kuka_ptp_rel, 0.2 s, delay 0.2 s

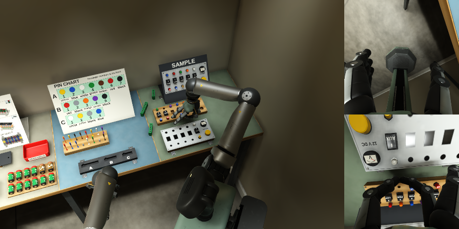R joints 21 125 -33 110 -70 29 58, 314 -596 924, 2 2 -100, 76 65 3, 0, tips 0 -13 142, 23 98 133, 0 3 141, -23 98 133. L joints 128 12 -112 102 -70 33 -92, 484 21 947, 0 0 -100, 0 -100 0, 126, tips 0 76 145, 23 -74 147, 0 -74 147, -23 -74 147. Torso joints 594. Base. Camera 5 425 2385, 23 -55 -80, -93 -38 0

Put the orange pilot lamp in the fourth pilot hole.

R: PTP_REL {A1 -13.18, A2 -0.08, A3 6.17, A4 -12.69, A5 1.50, A6 4.83, A7 -5.23}
R: GRIP(21.2)
L: PTP_REL {A1 0.12, A2 0.02, A3 0.05, A4 0.00, A5 -0.06, A6 0.12, A7 -0.02}
SET_torso({t1 -1.0})
